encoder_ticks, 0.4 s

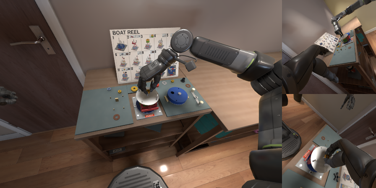R joints 107 51 -88 103 122 -69 -45, 454 -132 124, 0 1 -100, -7 100 1, 10, tips 15 33 125, 24 58 126, 7 58 125, -10 42 59, -22 41 54. L joints 88 100 -71 108 154 -62 -68, 389 345 186, 21 -45 -87, -37 78 -50, 96, tips 15 12 123, 21 -106 124, 4 -106 125, -13 -107 122, -28 -104 102. Torso joints 182. Base. Head -13 40. Camera 157 -18 460, 63 -17 -76, -22 -97 4
3267,2627,1044,3221,3437,1268,1538,10,15,33,125,24,58,126,7,58,125,-10,42,59,-22,41,54,3052,3183,1238,3282,3798,1343,1270,96,15,12,123,21,-106,124,4,-106,125,-13,-107,122,-28,-104,102,182,0,0,2048,1900,2503

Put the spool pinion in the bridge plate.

3260,2629,1042,3225,3432,1274,1537,0,16,40,123,23,54,125,6,55,123,-11,42,58,-21,40,54,3052,3183,1238,3282,3798,1343,1270,96,15,12,123,21,-106,124,4,-106,125,-13,-107,122,-28,-104,102,182,0,0,2048,1898,2502
